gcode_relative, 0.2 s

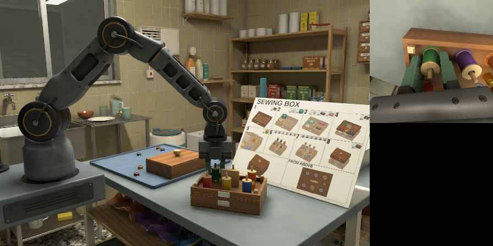R 441 -304 71, 6 6 -100, 68 -73 0, 28. Base. Camera -229 -947 381, 64 75 -17, 76 -65 -2

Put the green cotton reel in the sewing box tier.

G91 G1 X0.0 Y0.0 Z0.0 A0.0 B0.0 C0.0 S39.9
